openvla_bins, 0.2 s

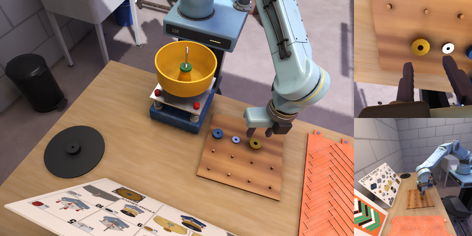R 242 39 628, -4 58 81, -100 0 -5, 41. Base. Camera 605, 3 -58 -82

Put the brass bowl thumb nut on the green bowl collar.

130 138 141 130 123 120 145 128 128 128
